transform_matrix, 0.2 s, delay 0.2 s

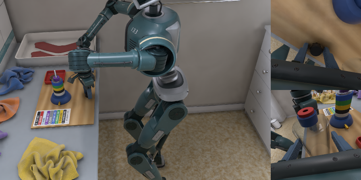R 396 -117 80, 0 94 -35, 100 0 0, 84. L 376 24 25, 0 1 -100, 41 -91 -1, 44. Base. Camera 212 1245 1003, -6 -78 -62, -100 9 -2
right matrix: -0.001 1.000 -0.002 0.396 0.348 0.002 0.938 -0.117 0.938 0.000 -0.348 0.080; gripper: 0.084
left matrix: 0.910 0.415 -0.003 0.376 0.415 -0.910 0.007 0.024 0.000 -0.008 -1.000 0.025; gripper: 0.044
base: 0.000 0.000 0.000

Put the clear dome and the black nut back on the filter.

right matrix: 0.000 1.000 -0.002 0.396 0.348 0.002 0.938 -0.115 0.938 0.000 -0.348 0.079; gripper: 0.068
left matrix: 0.910 0.415 -0.004 0.376 0.415 -0.910 0.005 0.024 -0.001 -0.007 -1.000 0.028; gripper: 0.028
